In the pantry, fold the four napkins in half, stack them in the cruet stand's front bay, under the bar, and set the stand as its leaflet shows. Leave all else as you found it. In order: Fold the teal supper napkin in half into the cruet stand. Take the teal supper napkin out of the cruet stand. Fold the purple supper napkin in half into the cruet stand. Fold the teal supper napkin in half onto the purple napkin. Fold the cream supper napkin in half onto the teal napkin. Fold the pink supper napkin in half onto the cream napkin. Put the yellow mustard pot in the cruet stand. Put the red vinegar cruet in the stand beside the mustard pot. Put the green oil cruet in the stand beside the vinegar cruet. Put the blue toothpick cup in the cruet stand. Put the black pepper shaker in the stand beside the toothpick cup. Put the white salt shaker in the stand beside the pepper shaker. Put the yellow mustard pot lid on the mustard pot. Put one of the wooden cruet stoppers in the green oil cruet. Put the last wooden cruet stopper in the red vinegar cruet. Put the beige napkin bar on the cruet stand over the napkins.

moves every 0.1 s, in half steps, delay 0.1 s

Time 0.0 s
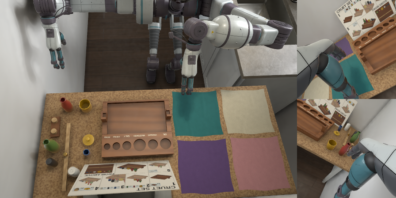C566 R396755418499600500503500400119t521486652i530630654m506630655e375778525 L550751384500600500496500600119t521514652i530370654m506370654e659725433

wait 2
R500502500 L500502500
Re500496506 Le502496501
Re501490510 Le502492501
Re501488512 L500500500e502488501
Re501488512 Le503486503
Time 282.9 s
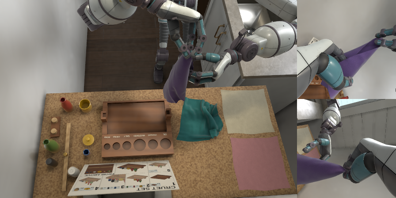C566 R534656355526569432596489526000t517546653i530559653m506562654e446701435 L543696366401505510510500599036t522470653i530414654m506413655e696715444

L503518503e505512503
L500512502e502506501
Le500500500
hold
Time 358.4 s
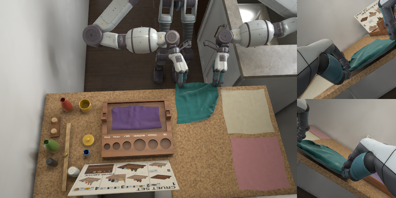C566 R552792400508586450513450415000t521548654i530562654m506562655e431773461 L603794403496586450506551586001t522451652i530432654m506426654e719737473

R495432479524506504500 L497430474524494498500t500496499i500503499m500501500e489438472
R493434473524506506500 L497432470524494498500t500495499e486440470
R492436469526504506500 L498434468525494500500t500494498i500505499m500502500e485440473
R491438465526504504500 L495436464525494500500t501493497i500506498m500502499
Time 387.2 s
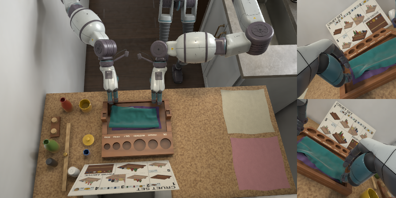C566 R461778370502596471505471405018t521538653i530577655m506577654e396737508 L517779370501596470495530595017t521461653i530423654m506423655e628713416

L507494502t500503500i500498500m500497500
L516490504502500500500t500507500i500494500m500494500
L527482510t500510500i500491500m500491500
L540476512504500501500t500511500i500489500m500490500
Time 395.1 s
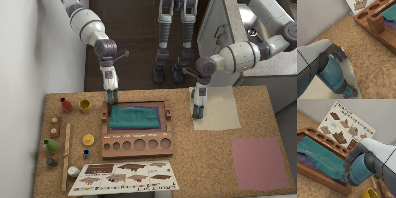C566 R461778370501596471505470405018t521538653i530577655m506577654e396737508 L572802370501600499497501600099t522501653i530382654m506382654e680730433

hold
Lt502500500
hold
L494508501
L488508503t501501500
L480508503t502501501
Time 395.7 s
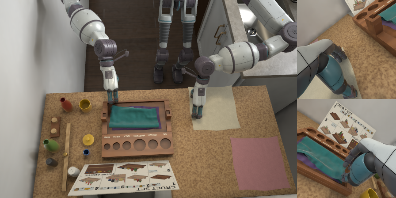C566 R461778370502596471505470405018t521538653i530577655m506577654e396737508 L571802370501600499496501600099t521502653i530382654m506382654e679730432

L472508505t502501501
L466508504
L462508505t504500500
L460508506t505500500
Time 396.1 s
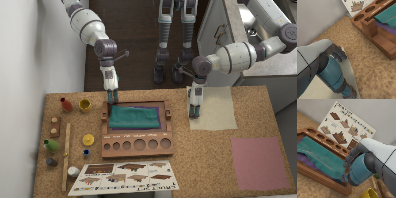C566 R461778370501596471505471405018t521538653i530577655m506577654e396737508 L566802371501600499496501600101t519503653i530382654m506382654e674731430

L460508506t503499500i500503500m500502500
L460508506t502495501i500506501m500503500
L460508506
L462506505t503496501
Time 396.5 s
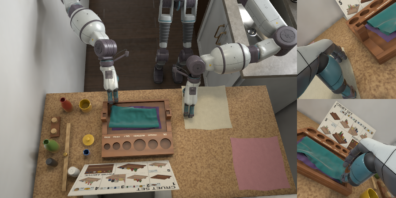C566 R461778370501596471505471405018t521538653i530577655m506577654e396737508 L559802372501600499497501600097t517501653i530386655m505383654e668732427

L464506505t504498501
L468508506t504500500i500499499
L474508504t504501500
L484506504
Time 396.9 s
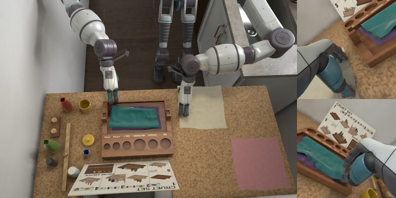C566 R461778370501596471505471405018t521538653i530577655m506577654e396737508 L552802373501600499497501600093t517500653i530387655m505384654e663733425

L492506502m501502500
hold
hold
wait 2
L496506501500496500500
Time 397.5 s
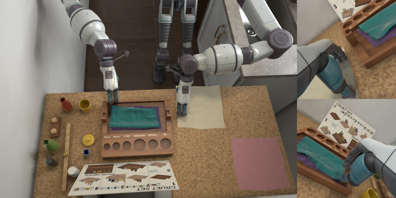C566 R461778370502596471505470405018t521538653i530577655m506577654e396737508 L551802373501600499497501600094t517500653i530386654m506384654e663733425

hold
L494508501500496502500t504500500
L494506501500496502500
L494506501500496500500
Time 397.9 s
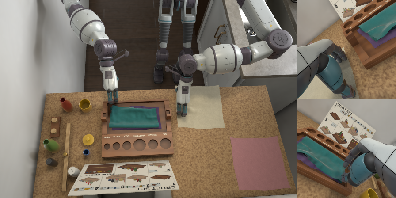C566 R461778370502596471505470405018t521538653i530577655m506577654e396737508 L551802373500600499494501600095t518501653i530386654m505384654e662734424

L496506501500496500500i500501500
hold
hold
hold
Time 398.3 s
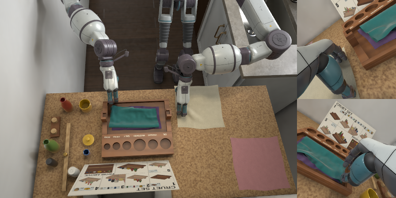C566 R461778370502596471505470405018t521538653i530577655m506577654e396737508 L551802373500600499492501600095t519501653i530387654m506384654e661734424

Lt503499500
L500500500
L498496500
L499490502t502499500i500501500m500503500
L501482504i500498500m500500501
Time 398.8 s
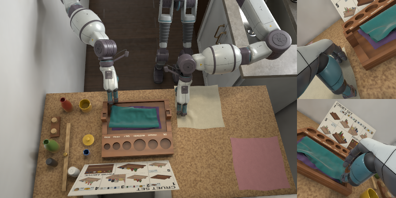C566 R461778370502596471505471405018t521538653i530577655m506577654e396737508 L550801373500600499492501600092t521500653i530387654m506386654e661734424

L505480503t500503500i500495500m500496500
L502486501
Li500497500
Lm500499500
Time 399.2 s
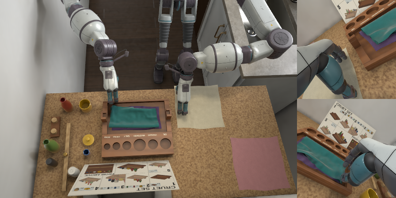C566 R461778370502596471505470405018t521538653i530577655m506577654e396737508 L551798373500600499492501600100t521503653i530382654m506382654e662732424

hold
R502500501t500497500i500503500m500503500 L502500500t500495500i500505500m500504500
R508498506t500494500i500507500m500507500 L507496502498502500500t500492500i500508500m500507500
R514496515t500493500i500508500m500508500 L512490505496502499500t500489500i500511500m500510500
R524494523i500505500 L518486508496504499500t500489500i500510500m500511500
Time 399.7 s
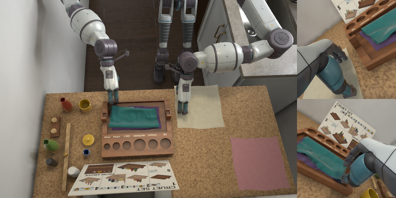C566 R463778372502596471505471405029t521533653i530583654m506583654e396737508 L552798374500600498493502600085t521495653i530390654m506389654e663732425

R535494526m500502500 L526484512494504500500t500489500i500511500m500511500
R549498531500498500500 L535482516492504500500t500489500i500511500m500511500e544486518
R560504532 L544484518490504501500t500489500i500511500m500511500e547482521
R564508531498498500500 L548488519490504501500t500490500i500511500m500511500
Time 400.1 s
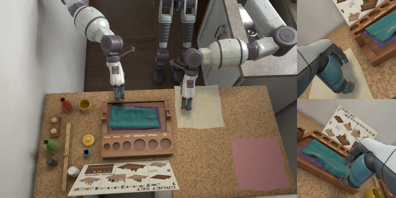C566 R472777378502595470506470405034t521531653i530585654m506585655e396737508 L559794376500600492496508600058t521482653i530404654m506403654e671729428

R565512527498496499500 L549492521489504499500t500491500i500511500m500511500
R564512525498496499500 L547492521491504498500t500491500i500504500m500505500
R566514523496496499500 L547494521492504500500t500498500i500504500m500505500
R566516523496496501500 L547498523492504500500t500498500e552498532
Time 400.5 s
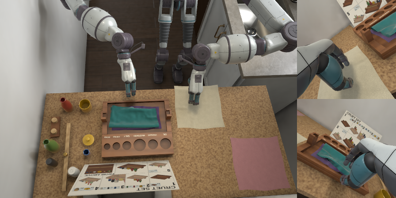C566 R486780383503594467508467406034t521531653i530585654m506585655e398744505 L569792380500599484499516599038t521472653i530413654m506413654e682729434

R566516523496496499500 L548500525490504501500t500501500i499500500m499500500e548494533
R566514525496496499500 L546500526489504499500t500495500i500502500m500501500e546498534
R564514525494496500500 L544500526489504499500t500498500i500501500e546502536
R564516525494498500500 L544504528492504500500t500498500
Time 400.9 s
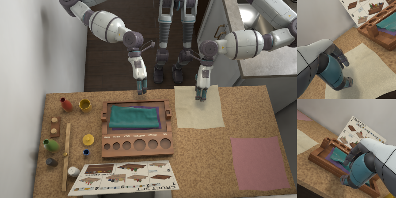C566 R500783388505593464511464407034t521531653i530585654m506585655e401752500 L578792385500597476502524597034t522470653i530415654m506415654e693729442

R564518525494498500500 L545506530492502500500
R566520525494496500500e524548473 L545506530492502500500i500499500
R564520523494496500500 L543506530490504501500
R564518523494496500500 L541506531490504501500
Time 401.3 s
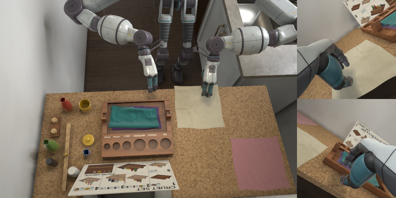C566 R514787392506591460513459410034t521531653i530585654m506585655e407763494 L587792391499595470504530595034t522470653i530415654m506415654e703731451

R562520526494496500500 L541508533490504501500e541508547
R564520523494496500500 L541508533488504501500e544504551
R562524524493498498500 L539510533486504501500
R564524523491498498500 L538514536486504501500
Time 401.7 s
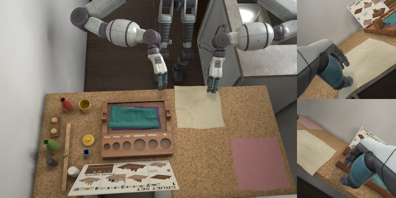C566 R527791397508589456515455412034t521531653i530585654m506585655e414775490 L596794398497592461507539592034t522470653i530414654m506415654e712733461

R564524525491498498500e544560485 L537516538486502501500
R564520523492498500500e545558482 L535520539484504500500
R562522524492498500500e546560486 L529526532482504501500
R559530522489498499500 L521532526482502502500
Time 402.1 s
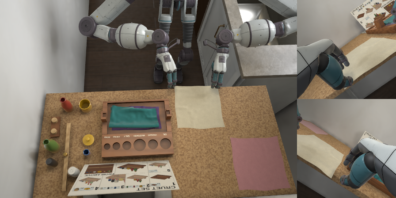C566 R541796402509586450516449415034t521531653i530585654m506585655e424788487 L603797405496587451509549586034t522470653i530414654m506415654e720738473

R550534516487498497500 L515534517482502502500
R531538509487498497500 L508532508484500502500
R514538505489500497500 L503528503488500501500
R505530503491500498500 L498522500e496514499
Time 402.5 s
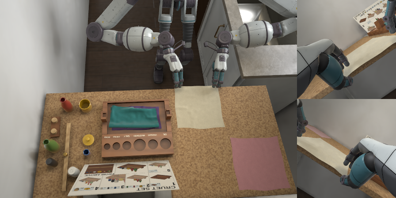C566 R548803404511581443516442420034t521531653i530585654m506585655e430798491 L605803407494581441509559580034t522470653i530414654m506415654e721745478

R500520502 L498514500496500501500e497506497
R500508500498500499500 L500506500
hold
hold
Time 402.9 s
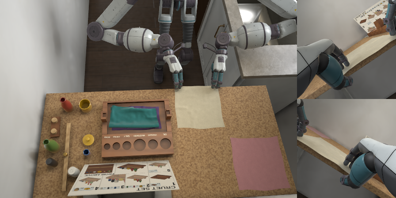C566 R548805404512580441516440422034t521531653i530585654m506585655e430799493 L605805407494580440508560579034t522470653i530414654m506415654e721746477

R500500500
R501502496t500497500i500503500m500503500 L501502496
R501504487 L501502489
R501506479m500502500e503496487 L501502481
R501504473e502494483 L502502477
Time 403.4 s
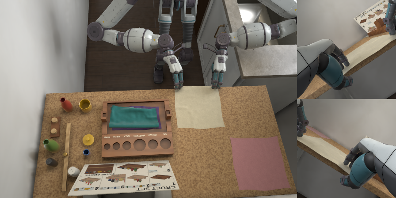C566 R548806402512580441516440422038t521529653i530587655m506588655e430799492 L605805406494580440508560579034t522470653i530414654m506415654e721746477

R501502471 L500502475
R502500475 L501500479
R499498482 L500500485
R500498492
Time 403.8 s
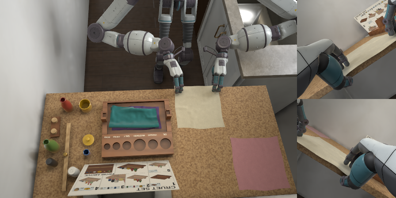C566 R549806397512580441516440422039t521528653i530588655m506588655e431798489 L605806401494580440508560579034t522470653i530414654m506415654e720745476

hold
L500498500
hold
Rt500504500i500497500m500497500 L500500500t500497500i500503500m500503500
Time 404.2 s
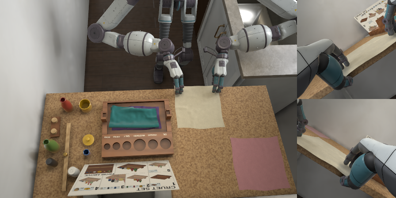C566 R549806396512580441516440422039t521528653i530588655m506588655e431798489 L605806401494580440508560579034t522470653i530414654m506415654e720745476

R499500502t500507500i500494500m500493500 L500500502t500495500i500504500m500505500
R500498506t500510500i500491500m500490500 L499498504i500504500
R500498506t500505500i500495500m500495500 L500496506t500496500i500505500m500505500
R500498506t500504500i500495500m500495500 L500498506t500501500i500505500m500505500
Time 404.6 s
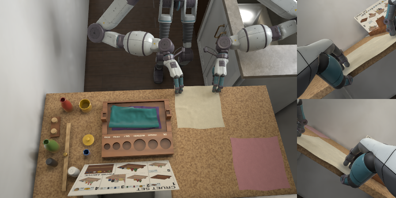C566 R549806397512580441516440422024t521536653i530581655m506580655e431798490 L605805401494580440508560579026t522466653i530419654m506420654e720745476

R497498505t500501500i500499500m500499500 L501498504i500505500
R497498505t501506498i500496499m500497499 L501498504t500495499i500502499m500501499
R499498504t501511497i500493498m500496498 Lt501489498i500504499m500502499
Rt501511497i500493498m500495498 Lt501485497i500505498m500503499
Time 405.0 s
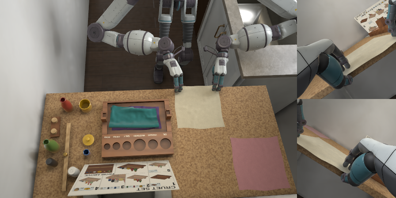C566 R548805398512580441516440422016t522540652i530577654m506577654e430798490 L605805402494580440508560579019t522463653i530424654m506423654e720745477

Rm500497499 Li500505498m500503499
Rt500501500i500499500m500499500 Lt500495499i500503500
Rt500497501i500502501m500500501 Lt499500500i500498501m500501500
Rt500498501 Lm500501500
Rt499497501i500502501 Lt500499500i500499500m500501500
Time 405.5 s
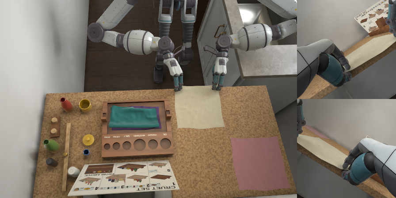C566 R548805399512580441516440422008t522545651i530572653m506574654e430798490 L605805403494580440508560579010t522457652i530428653m506425654e720745477

R500504500 L502504500
L502506500m500501500
Rm500499500 L500508500
R500506498m500499500
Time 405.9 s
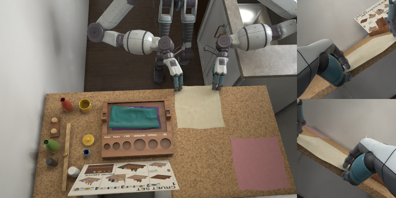C566 R548805399512580441516440422011t521543652i530574654m506575654e430798490 L605805403494580440508561579010t522456652i530427653m506425654e720746477

Rt500499500
Ri500501500 Lt499500500i500499501
Rt500498500
Lt499501500
R500504500t500502500i500499500 Lt500499500i500501500m500503500
R500504502t501506499i500496499m500497499 L500506502t500498500
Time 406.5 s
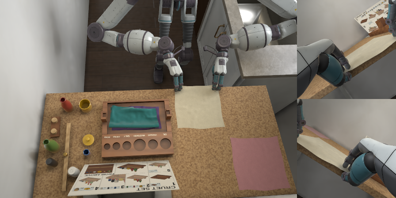C566 R548805399512580441516439422013t521542652i530575654m506575654e430798491 L605805403494579439508561579011t522457652i530426654m506424654e720746477

R500502506t501509498i500494499m500496499 L501504506
R500500508 L500504508i500502499
R500498508t500505498i500497499 L500502508t500497499i500503499m500505498
R500498508t500503499i500497499m500495498 L501500510t500497499i500504499
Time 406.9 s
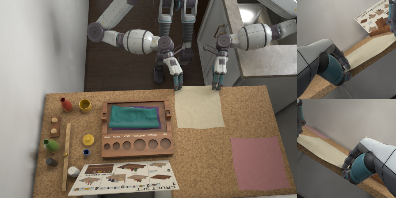C566 R548805400512580441516440422001t522550650i530569653m506574654e430799491 L605805404494579440508561579008t522454652i530427654m506423655e721746477

R500498506 L500498508t500496499m500506498
Rt500502500 Li500503499
R500496500 L499498502t500497499i500503499m500503499
Rt500503499 L500498500t500501500i500501500m500501500
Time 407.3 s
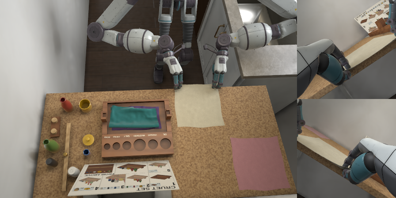C566 R548804401512580441516440422000t522551650i530569653m506570653e430799491 L605804405494580440508560579001t522451651i530429653m506428654e721746478

Ri500497499m500499500 L500498500t500502501
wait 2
Lm500501500
Lt500499500
Li500501500
Rt501502500
Lm500501500
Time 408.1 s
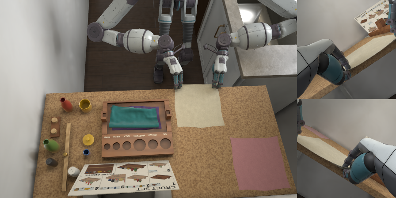C566 R548804401512580441516440422000t521551650i530569653m506569653e430798491 L605804405494580440508560579002t522452652i530430654m506430654e721746478

hold
Rt501503499m500499500 Li500501500
Lt500499500
Ri499497499
Li500501500m500501500
Li500502500
Lt500499500
Lm500502500
Lt500498499
Lt500497499i500503499
Lm500502499
Lt500497499
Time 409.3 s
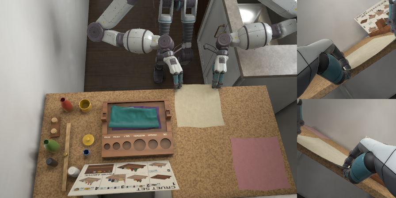C566 R548804401512580441516440422000t521552650i529569653m506568653e430798491 L605804405494580440508561579000t522450652i530431654m506432654e721746478

Lt500496499i500504499m500503499
Lt500495498i500505498
Lt500494498
Lt500494498i500506498
Lt500493498m501503499
Li499507498
Lt500493498
Lt500492497i499509497m500503498
L500502502m500503498
Lt501492497
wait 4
R500494500 L500496500
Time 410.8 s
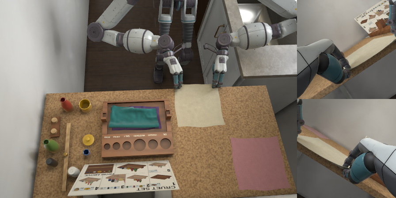C566 R548804401512580441516440422000t521552650i529569653m506568653e430798491 L605803405494580440508561579000t522448651i530430655m506434653e721746478

R500488500502500501500 L500490500504500499500
R501480498505502503500 L501480498506498499500
R500472494507502502500 L500472494508498498500t500496499i500506498m500500501e499474490
R501462487511502501500 L499462488510498499500t500499500i500504499m500499501e499464486
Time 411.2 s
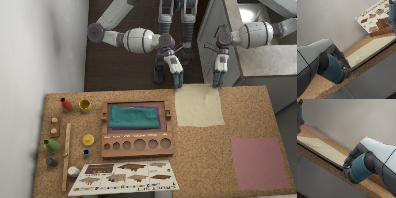C566 R548800400510582443516442420000t521552650i529569653m506568653e431798488 L605800405495582443508558581000t522448651i530431654m506435653e721743477

R500454484513504503500 L498454484514496499500
R501452481516504504500e522480439 L499452480516496498500
R503452481516502504500e521476437 L500452477516496498500
R501452481515502502500e522474441 L500452477516496498500t501496499i500505499m500501500
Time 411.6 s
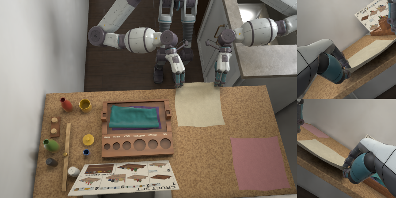C566 R548791397508587451514451414000t521552650i529569653m506568652e435794476 L605791401497587451506549587000t521450652i530432654m506434654e720734474

R501452481515502502500 L499452480514496499500t501494498i500506498m500502499
R499450482515504502500 L499448482515496500500t501492498i500506498
R500450485515502502500 L500450484515498500500t501494498
R503450487513502503500 L499448486512498499500t501495499i500504498e493458487
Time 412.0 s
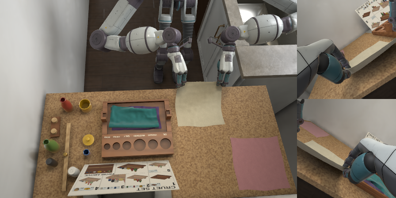C566 R548781394506592461513460409000t521552650i529569653m506568652e440789465 L605781397498592461504539592000t522449652i530432654m506435653e719727471

R500450485511504503500 L499450486510496499500t500497499e492458485
R500450485511504501500 L499450486510496499500t501495499m500501500
R499452486511502501500 L499452486512496499500t500498499i499504499m500500501
R501450487511502501500i500496499 L499448488510496499500
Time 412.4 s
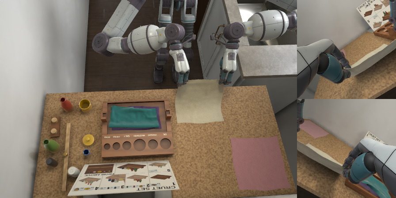C566 R548770391504595468511468406000t521552650i529569653m506568652e445784455 L605771395499595468502532595000t521449652i530432654m506435654e718719468

R499450488511502501500e524464455 L499450488510496499500
R499450490511502501500e524462457 L499450490510498499500t501497499m500501499e491464490
R499450490511504503500 L499450488510498499500e489464490
R499450490511504503500 L498448490510496499500e491466490
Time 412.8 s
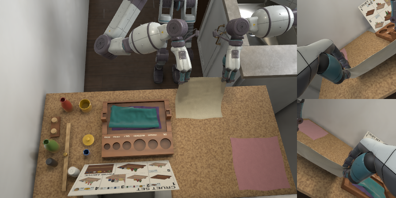C566 R548760389502597476510476404000t521551650i529568653m506568652e450777446 L605760392500597475500525597000t521450652i529433654m506435654e716712466

R499450490511502501500e511448462 L498452490513496501500e487468489
R498448490511502501500e496428466 L498450490511496501500e487466491
R496452493511502501500e490422469 L498450490510496499500
R497450495509502502500e489422474 L496448493508496500500
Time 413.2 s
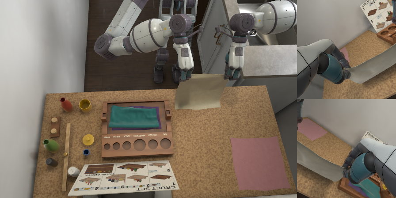C566 R548750387501599483508483402000t521551650i529568653m506568652e451764438 L604750391501599483497517599000t521450652i529433654m506435653e713705464

R497450495508502500500e486424479 L497450495508498500500
R495448495508502500500e483424484 L493450496508498500500
R491452496e481426490 L491454496506498500500
R489458497504500501500e476430496 L489458497504498499500
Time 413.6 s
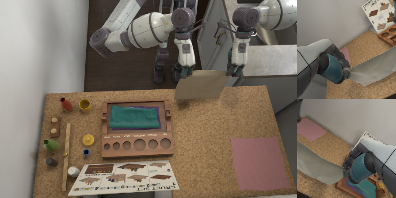C566 R547739387500599488506488401000t521551650i529569653m506568652e448748435 L603740390500599489495511599000t521450652i529433654m506435653e710699462

R489470499e476440502 L491468498
R494478500502500500500e480454503 L492478500502500500500
R496484499e485466506 L496484499
R498494500e493484504
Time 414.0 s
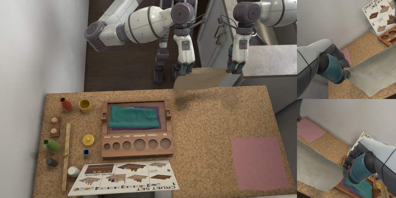C566 R545734387500599490506490401000t521551650i529569653m506568652e444738435 L601735390501600490495510599000t521450652i529433654m506435653e708697460

Re497494503
hold
hold
hold
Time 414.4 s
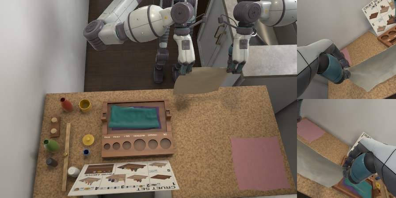C566 R545734386500599490506490401000t521551650i529569653m506568652e444737436 L601734390501599490495510599000t521450652i529433654m506435653e708696460

hold
hold
hold
hold
